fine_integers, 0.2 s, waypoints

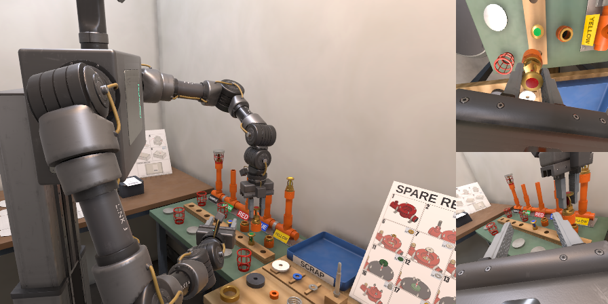R 369 111 185, 31 95 0, 95 -31 0, 66. L 500 208 163, 1 0 -100, 98 18 1, 28. Base. Camera 268 -837 668, 12 96 -25, 99 -12 1
36910,11099,18537,-14339,-10467,-14363,6621,50037,20837,16268,20070,24081,130,2844,0,0,0

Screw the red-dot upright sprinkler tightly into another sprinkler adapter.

36914,11095,18515,-14354,-10447,-14378,6621,46274,20455,19353,17918,25772,9,84,-3,0,-4
